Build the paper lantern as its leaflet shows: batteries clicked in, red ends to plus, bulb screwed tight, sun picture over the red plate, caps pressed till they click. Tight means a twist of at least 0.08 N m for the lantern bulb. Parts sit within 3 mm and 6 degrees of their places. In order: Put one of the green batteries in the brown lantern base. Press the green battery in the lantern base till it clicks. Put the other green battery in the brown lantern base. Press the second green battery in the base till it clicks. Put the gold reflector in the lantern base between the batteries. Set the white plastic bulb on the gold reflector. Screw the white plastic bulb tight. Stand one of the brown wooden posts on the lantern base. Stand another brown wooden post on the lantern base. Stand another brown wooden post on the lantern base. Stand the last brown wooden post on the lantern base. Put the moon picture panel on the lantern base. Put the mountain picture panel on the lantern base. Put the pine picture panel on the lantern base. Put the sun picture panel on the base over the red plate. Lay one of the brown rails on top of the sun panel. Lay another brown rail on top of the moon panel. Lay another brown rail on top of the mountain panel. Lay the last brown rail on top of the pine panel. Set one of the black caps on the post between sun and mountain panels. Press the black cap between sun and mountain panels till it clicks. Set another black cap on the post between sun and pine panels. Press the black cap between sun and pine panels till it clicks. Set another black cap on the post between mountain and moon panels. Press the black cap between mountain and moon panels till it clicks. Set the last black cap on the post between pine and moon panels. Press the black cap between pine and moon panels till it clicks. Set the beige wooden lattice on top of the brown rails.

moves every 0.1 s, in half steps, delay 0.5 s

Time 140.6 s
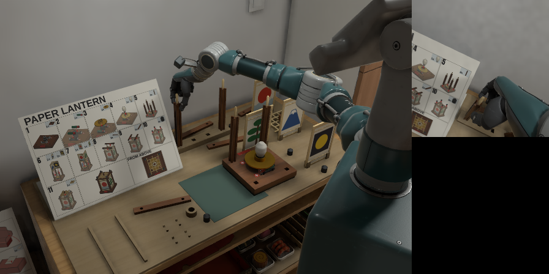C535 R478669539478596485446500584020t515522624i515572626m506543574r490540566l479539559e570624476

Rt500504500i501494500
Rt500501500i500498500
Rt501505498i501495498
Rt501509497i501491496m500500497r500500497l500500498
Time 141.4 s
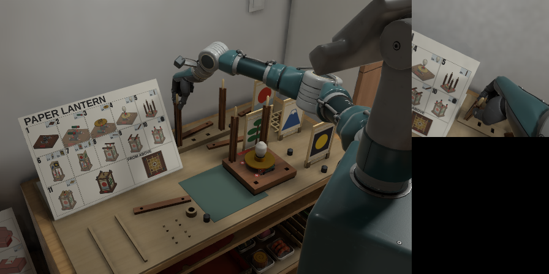C535 R478669539478596485446500584006t515531625i516560626m506543574r490540566l479539559e570624476

R504408494m500500497r500500497l500500498
R513394487
R529396473m500500497r500501497l500500498
R552422455
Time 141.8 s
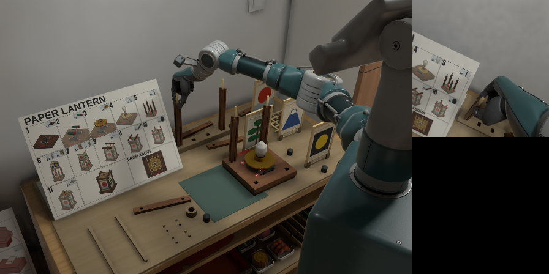C535 R478667539478596485446500584005t515532624i516559626m506544571r490540563l479539557e570624476

R575462435m500500497r500501498l500501498
R590498421498500501500
R593516418m500501498r500501498
R590522417496500501500
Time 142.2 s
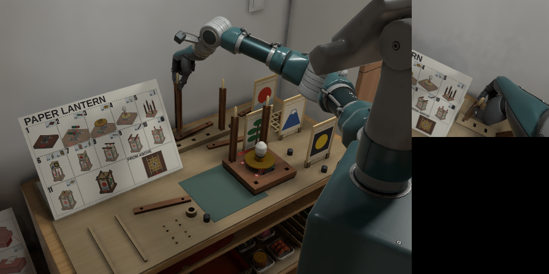C535 R480647537477596486446500584005t515532624i516559626m506544568r490540560l479540554e571617477

R588524418m500501498r500501499l500501499
R591526419498500501500
R592528423r499502499
R593530424
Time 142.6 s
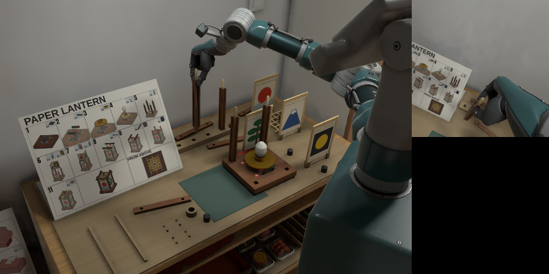C535 R496641523477596486447499585005t515532624i516559626m506544564r490541557l478541552e591614477

R593530426e593462433
R585530433
R572530444
R552534459
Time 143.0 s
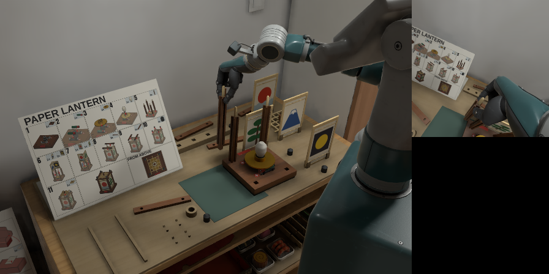C535 R515646506476596486447499585005t515532624i516559626m506545562r490542556l478542551e616610469

R525534479498500501500
R506530492
hold
hold
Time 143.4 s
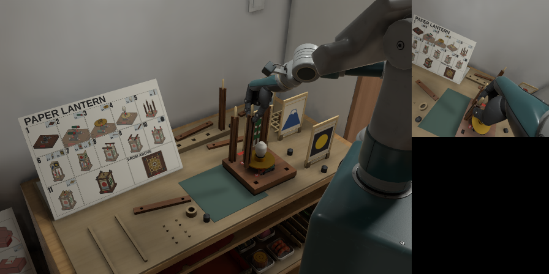C535 R534652492476596486447499585005t515532624i516559626m506545562r490543556l478542551e636601455

hold
hold
hold
R500500500
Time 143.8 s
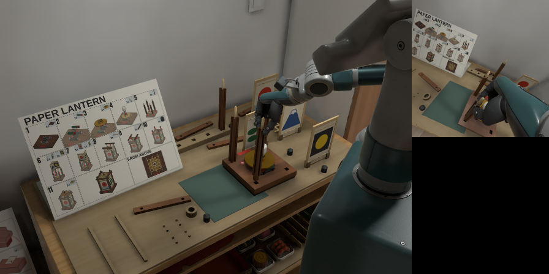C535 R539659488475596485447500585005t515532624i516559626m506545562r490543556l478542551e642598449

hold
Rt502511496i501490496
hold
hold
hold
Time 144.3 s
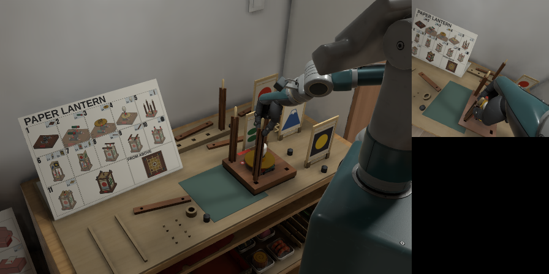C535 R539659488475596485447500585005t515532624i516559626m506545562r490543556l478542551e642598449

R499502498
R502506499500502500500
hold
hold
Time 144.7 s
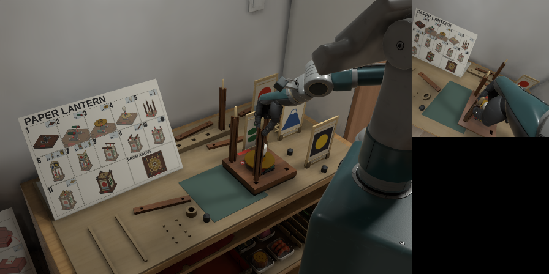C535 R539659488475596485447500585005t515532624i516559625m506545562r490543556l478542551e642598449

hold
R499502496
R501506496503500501500
R501508496
